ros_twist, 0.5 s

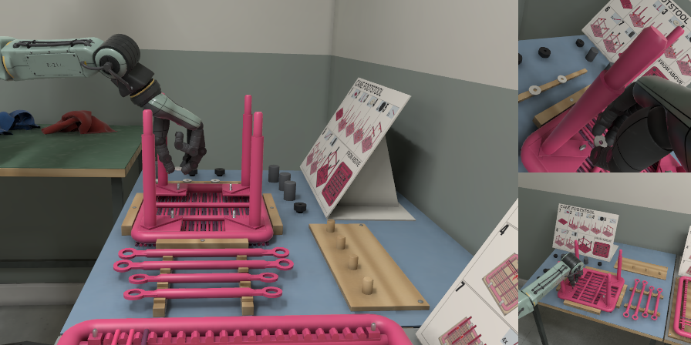R 479 70 91, -1 0 -100, 84 55 0, 12, tips 19 39 148, 31 72 150, 8 69 150, -13 51 69. Base. Camera 834 -947 372, -16 95 -27, 98 18 3

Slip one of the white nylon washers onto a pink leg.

twist: {linear: {x: 0.000, y: 0.000, z: -0.032}, angular: {x: 0.00, y: -0.01, z: 0.01}}
gripper: {position: 0.000}
thumb: {thumb_x: 0.000, thumb_y: 0.000, thumb_z: 0.000}
index: {index_x: 0.000, index_y: 0.000, index_z: 0.000}
middle: {middle_x: 0.000, middle_y: 0.000, middle_z: 0.000}
ring: {ring_x: 0.000, ring_y: 0.000, ring_z: 0.000}
cmd_vel: {linear: {x: 0.000, y: 0.000}, angular: {z: 0.000}}
